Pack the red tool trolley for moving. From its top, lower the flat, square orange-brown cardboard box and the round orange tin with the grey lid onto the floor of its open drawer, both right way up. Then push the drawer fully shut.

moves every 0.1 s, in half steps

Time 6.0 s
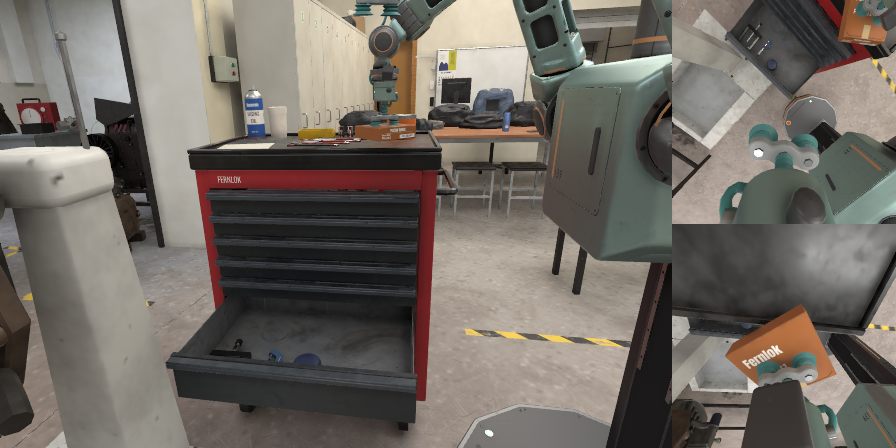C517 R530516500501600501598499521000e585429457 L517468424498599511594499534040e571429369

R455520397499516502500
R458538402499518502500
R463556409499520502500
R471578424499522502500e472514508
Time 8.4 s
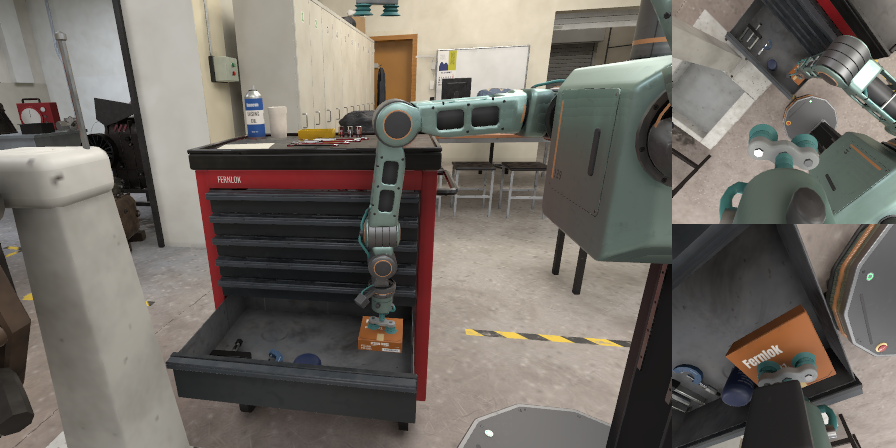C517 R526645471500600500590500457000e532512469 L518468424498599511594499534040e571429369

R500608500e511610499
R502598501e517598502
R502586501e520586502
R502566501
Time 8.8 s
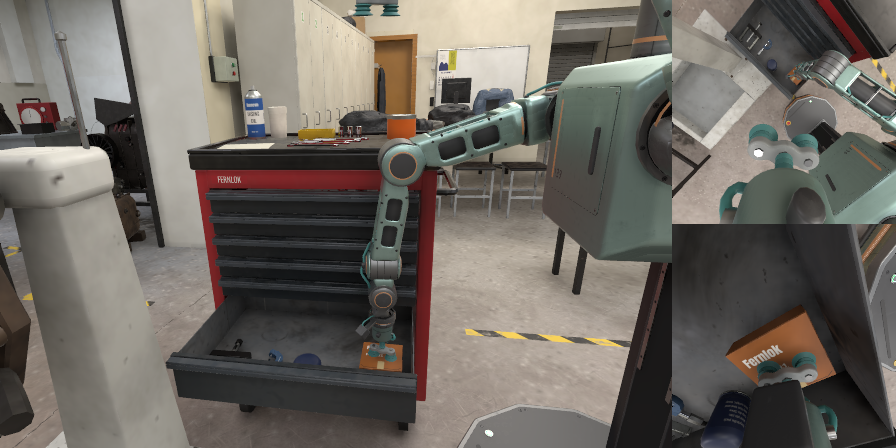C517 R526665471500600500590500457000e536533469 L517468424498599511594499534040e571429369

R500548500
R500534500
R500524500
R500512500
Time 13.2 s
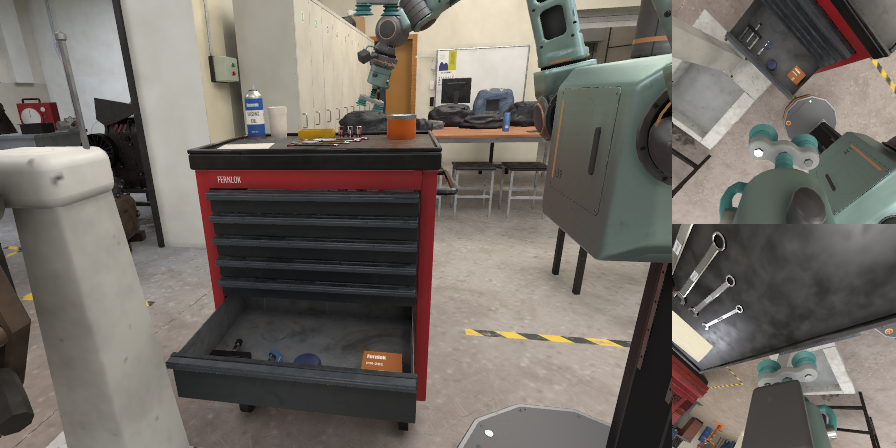C517 R524504525471594517585534461040e599423473 L518468424498599511594499534040e571429369

R549468599511502494500
R552476599510502495500e503502518
R553482600511502496500e491504513
R555484601511502496500e473508506
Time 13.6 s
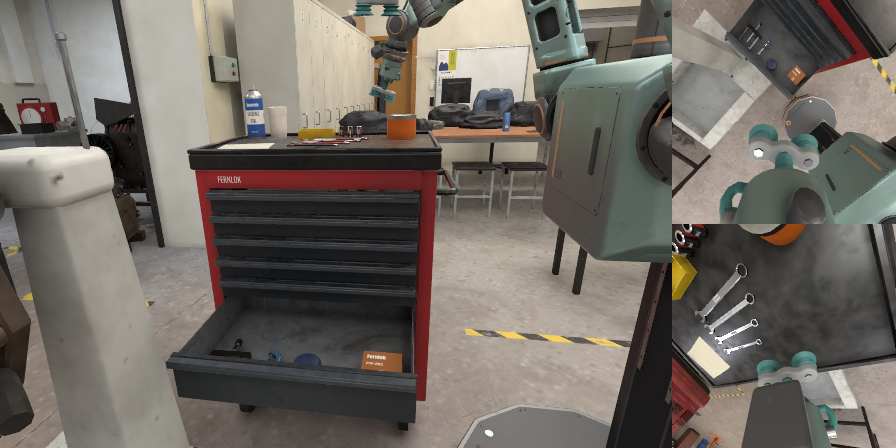C517 R535499546474593524586534462040e600424477 L518468424498599511594499534040e571429369

R555484601511502496500e459512507
R553486600512502495500e464514519
R553486600512502495500e483512535
R556486600510502495500e496512547
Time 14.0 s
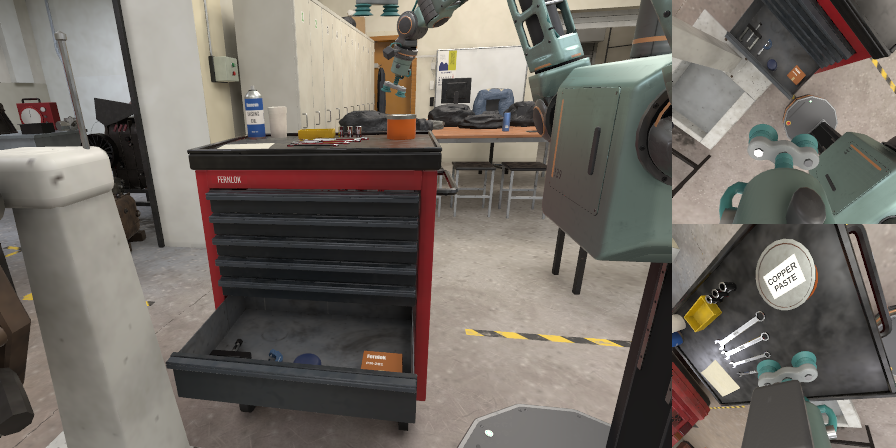C517 R546496567477592532587534464040e594426482 L517468424498599511594499534040e571429369

R556486597508502497500
R550488589508502497500
R542490574508502497500
R531492556507502498500
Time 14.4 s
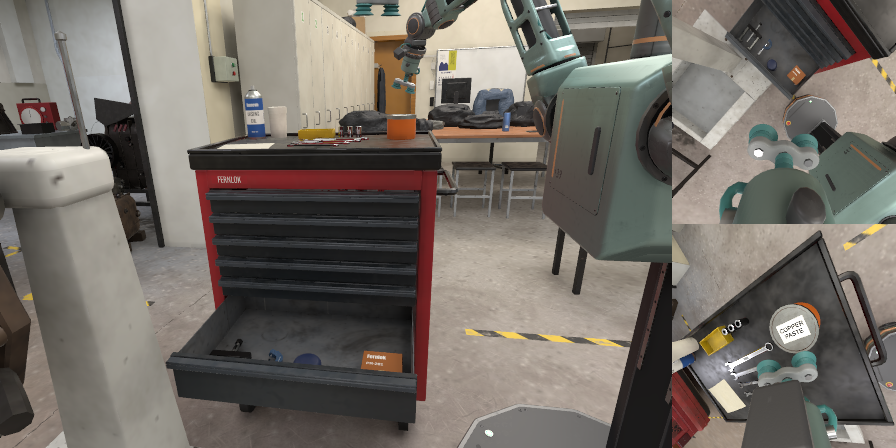C517 R555493584479591536587534464040e595429492 L518468424498599511594499534040e571429369

R516494530506502500500
R506496511
hold
hold
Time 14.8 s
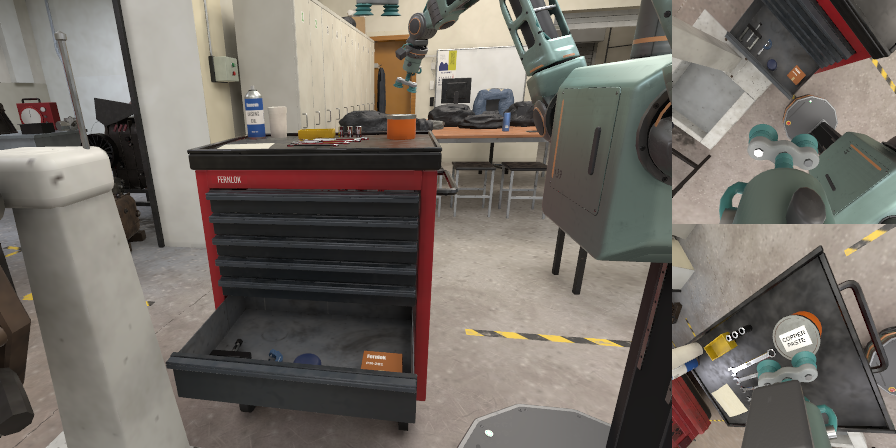C517 R557493587479590538587535464040e595429494 L518468424498599511594499534040e571429369

hold
hold
R499514502490500494500
R497530503479500490500
R495542506472500486500
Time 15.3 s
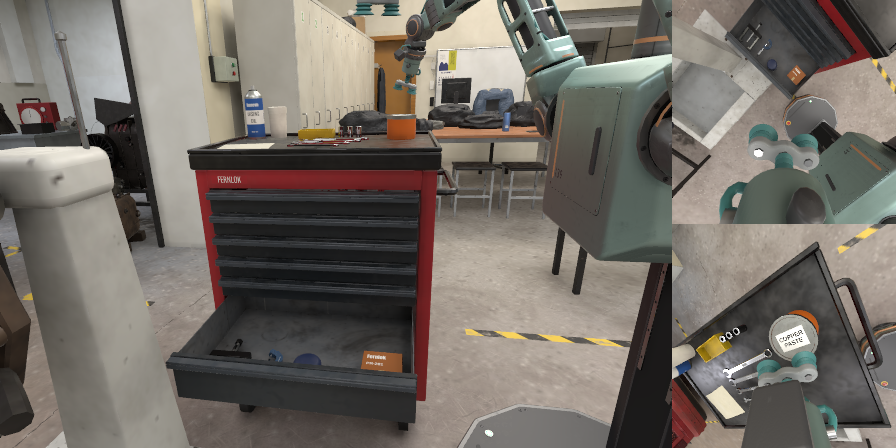C517 R557496587483593532588529462040e594431498 L518468424497599511594499534040e571429369

R495546509469500484500
R495546506468500482500
R496542505469500484460
R497538503472500486500
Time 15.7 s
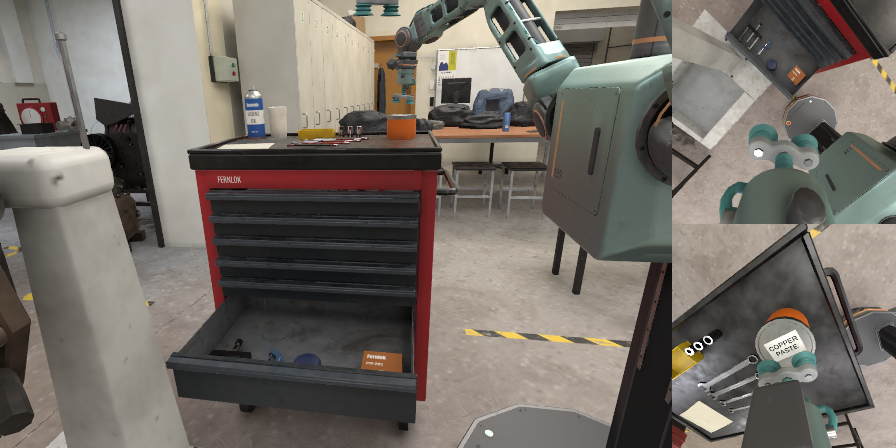C517 R555505589495599510590509458040e592439511 L518468424498599511594499534040e571429369

R497536503478500489500
R499538502
R499540502496500499500
R500534500
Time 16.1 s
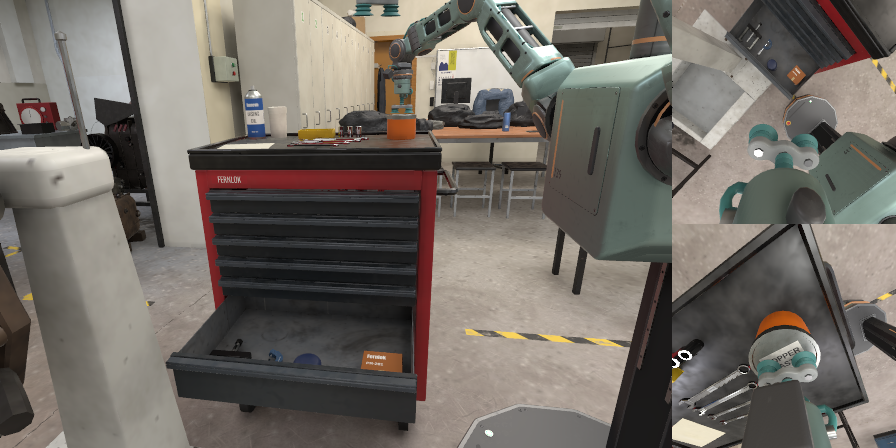C517 R555513589500600500591500458000e590444518 L518468424498599511594499534040e571429369

R500526500
R500516500
hold
R500506500
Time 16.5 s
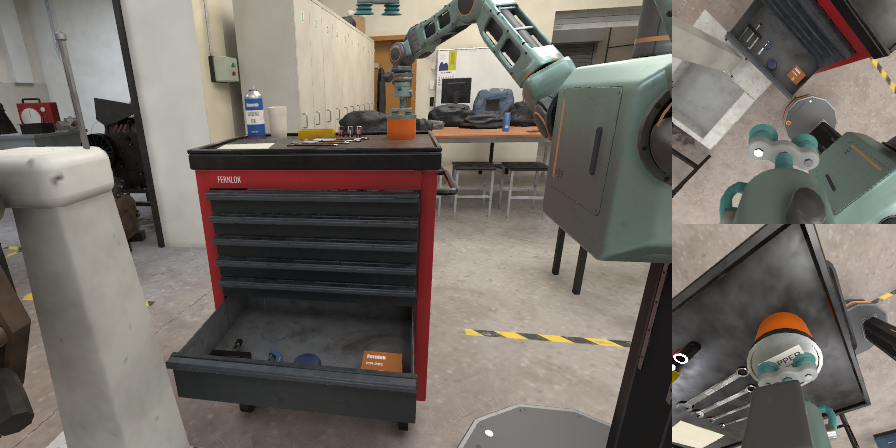C517 R555514589500600500591500458000e590445519 L518468423497599511594499534040e571429369

R500494500
R500474500
R500454500
R501442498
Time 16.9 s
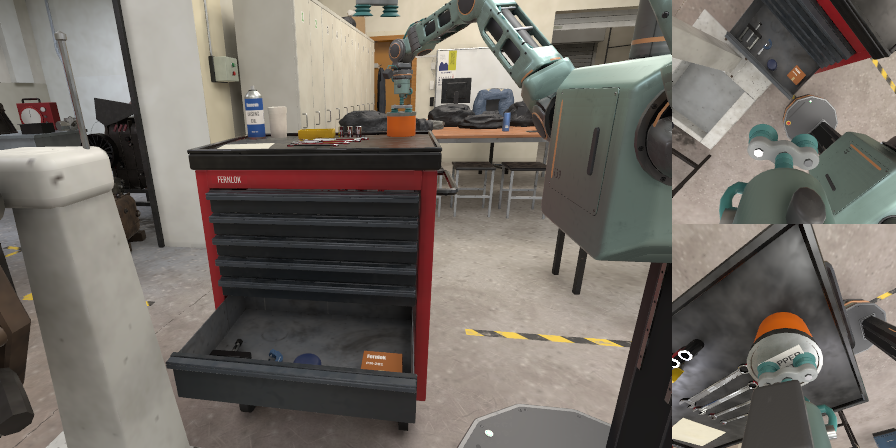C517 R555511590500600499591500458000e591444518 L517468424498599510594499534040e571429369

R500442497
R498462499
hold
hold
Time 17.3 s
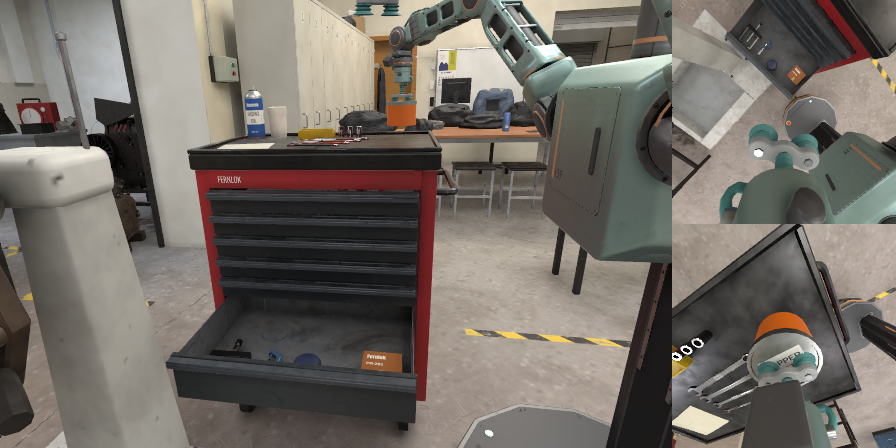C517 R555503589500600500591500458000e592443517 L518468424498599511594499534040e571429369

hold
R488496468500502500500
R473494434500504500500
R460492406501504498500
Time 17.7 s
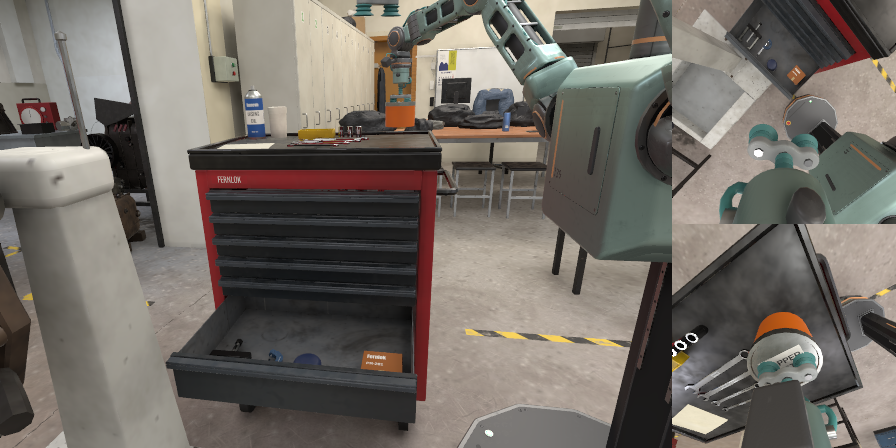C517 R552504583500600500590500457000e592440512 L518468424498599510594499534040e571429369

R456492395501504498500
R453494393500504500500e487466427
R455496394499504502500
R455496394499506502500
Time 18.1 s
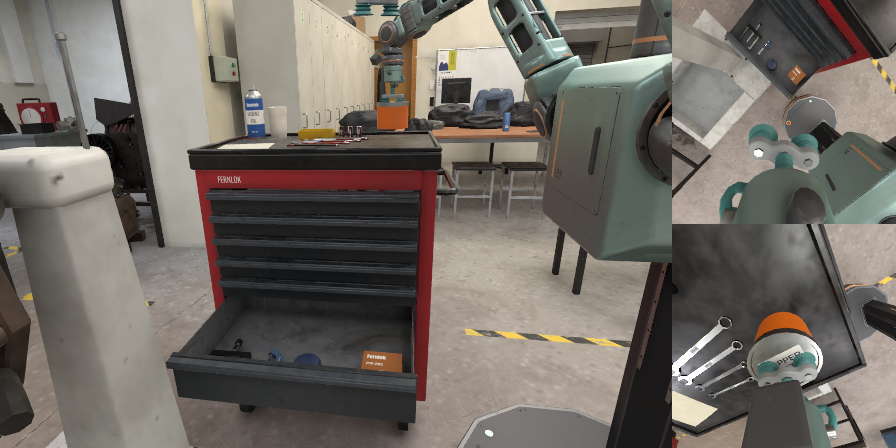C517 R543503561500600500589500454000e589432497 L517468424498599511594499534040e571429369

R453494393
R452494391500504500500
R454494391500504500500
R453494393499506502500
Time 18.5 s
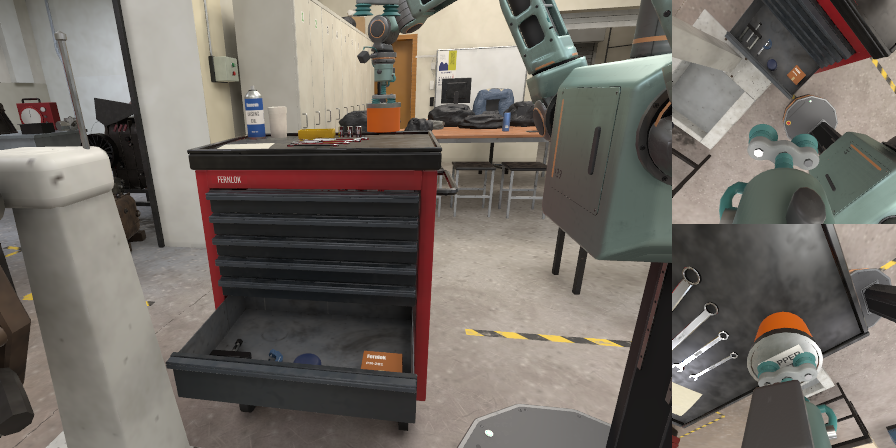C517 R533503539500600501587500451000e590428485 L517468424498599511594499534040e571429369

R455496394497506500500
R455496394
R453496393500504500500
R453496393500506500500e493498462
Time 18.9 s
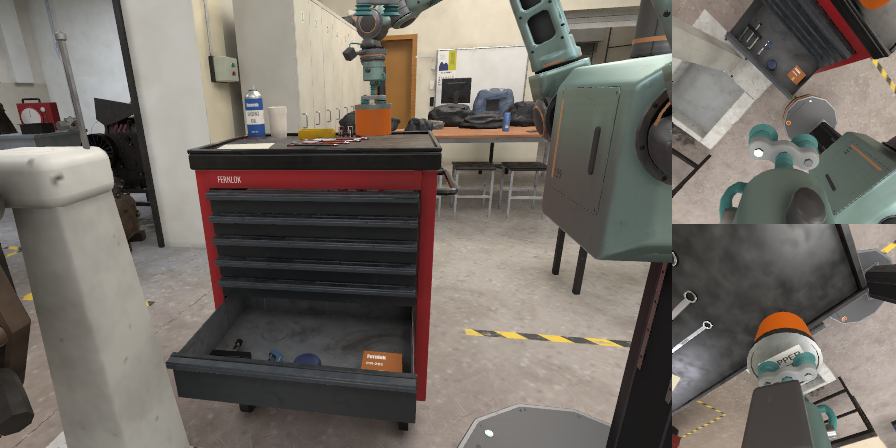C517 R524503517500600500585500448000e590426476 L518468424498599511594499534040e571429369

R453502393499506502500
R452514397499506502500
R451526401499506502500
R453542408500506500500
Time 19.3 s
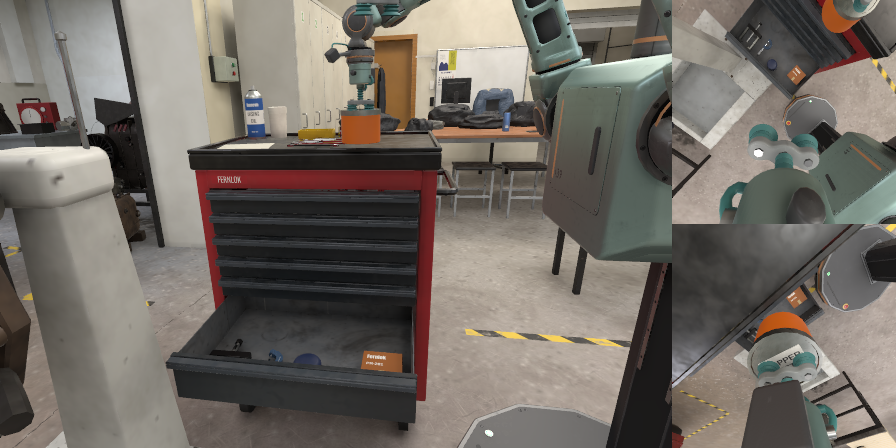C517 R515506495500600500583500444000e587427470 L518468424498599511594499534040e571429369

R453558417500506500500
R457576431499506502500
R462590446499506502500e438534489
R469602465499506502500e434540490
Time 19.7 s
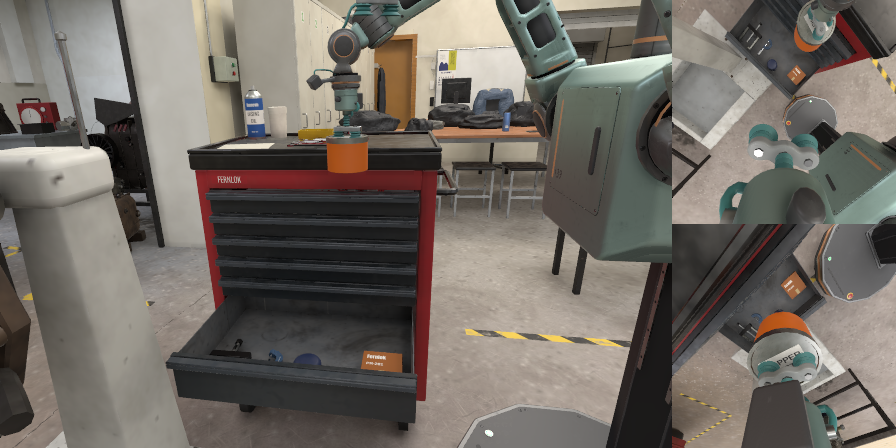C517 R506522480500600501580500440000e576433467 L517468424498599511594499534040e571429369

R475606480499506502500
R480610493500506500500
R483612501500506500500
R486612507500506500500
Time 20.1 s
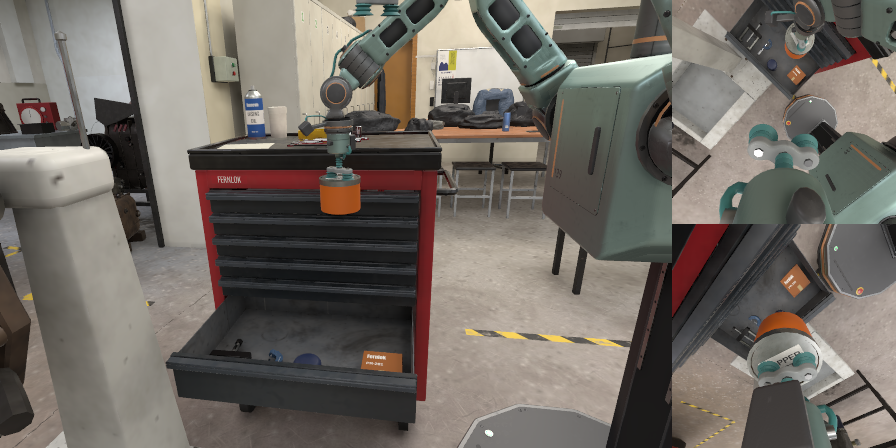C517 R501546477500600500578500437000e562443467 L517468424498599511594499534040e571429369

R486612509499506502500
R488612511499506502500
R488612511e440576511
R488614511500504500500e442582508
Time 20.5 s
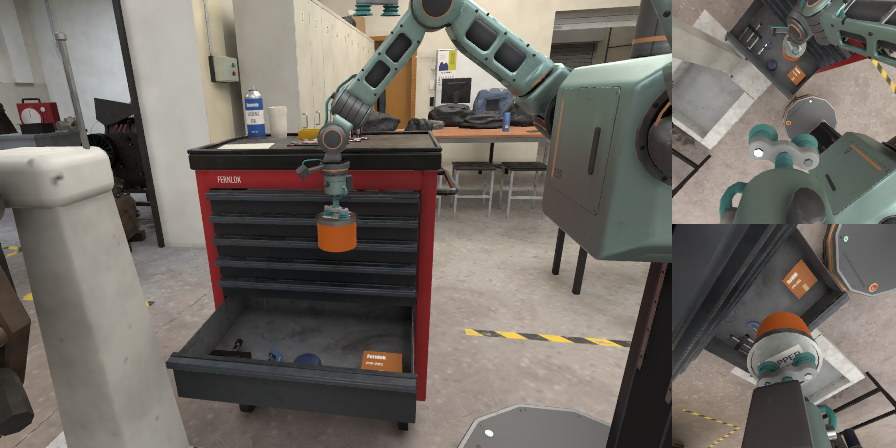C517 R499569479500600500575500434000e549457470 L517468424498599511594499534040e571429369

R488612511500506500500
R488612511500506500500
R488612514502506501500
R488614514502506501500
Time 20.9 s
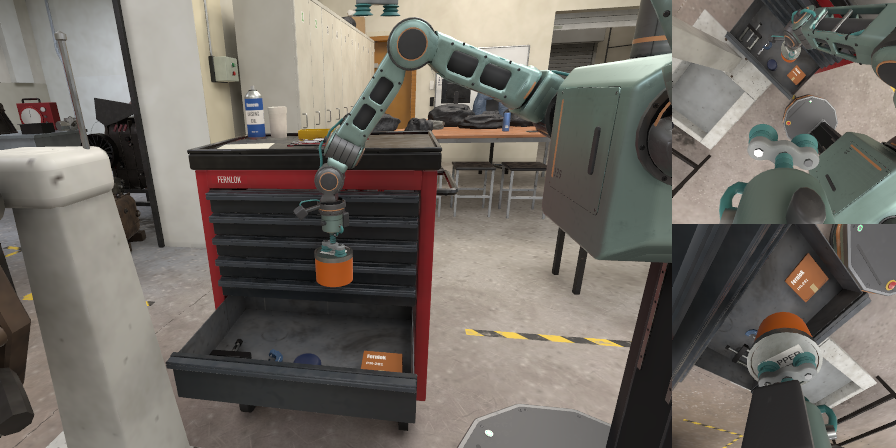C517 R496593480500600500573500431000e539476472 L517468424498599511594499534040e571429369

R488614511
R491612511500504500500
R492612509500504500500e481608507
R496614507
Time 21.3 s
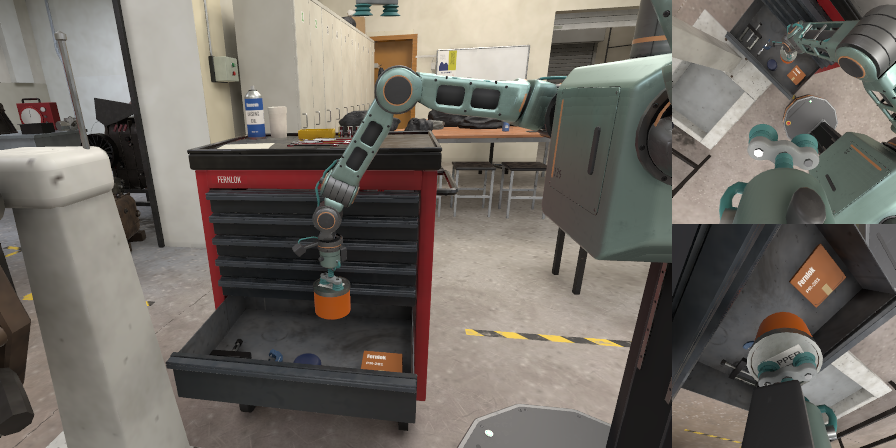C517 R493617482501600500571499429000e534498475 L517468424498599511594499534040e571429369

R500614506
R502612507
R500610506
R502600504
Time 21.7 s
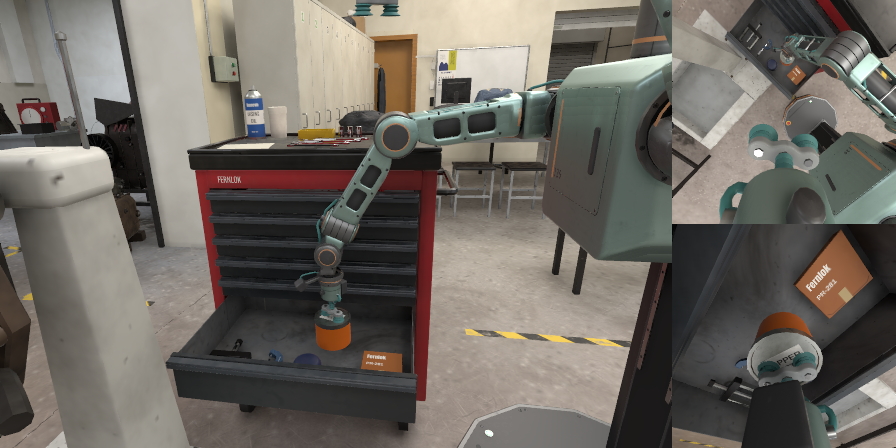C517 R493642482501600500571499429000e534522476 L517468424498599511594499534040e571429369

R502584507
R500562506
R502548504
R499532504
